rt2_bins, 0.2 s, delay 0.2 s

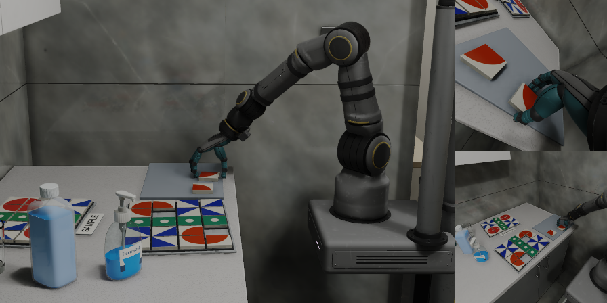R 432 -147 932, 0 0 -100, 99 -12 0, 60, tips 13 3 105, 18 75 106, 4 76 106. Base. Camera 416 1590 1490, -2 -96 -27, -100 2 1

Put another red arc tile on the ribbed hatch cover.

0 128 128 128 128 128 128 92 128 132 128 128 125 128 128 124 128 128 128 128
